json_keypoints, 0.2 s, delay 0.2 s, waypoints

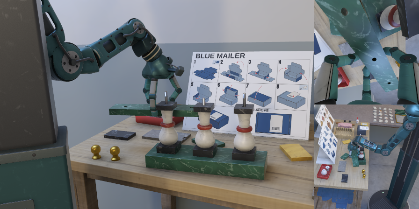R 330 -382 139, 1 0 -100, 0 100 0, 54, tips 0 -26 148, 46 26 153, -23 13 149. Base. Camera -714 -151 428, 95 -20 -25, -22 -97 -6
{"arm": {"points": [328.5, -382.2, 259.2, 329.9, -418.6, 139.0, 329.8, -344.8, 139.3], "thumb": [0.0, -26.5, 148.2], "index": [45.8, 26.4, 152.5], "middle": [-22.8, 13.1, 149.1]}, "base": [0.0, 0.0, 0.000]}

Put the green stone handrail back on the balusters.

{"arm": {"points": [267.1, -429.3, 349.2, 268.4, -458.7, 229.1, 267.0, -399.3, 229.2], "thumb": [0.0, -13.4, 142.5], "index": [0.6, 0.8, 134.3], "middle": [0.6, -0.8, 134.7]}, "base": [0.3, 0.0, 0.000]}
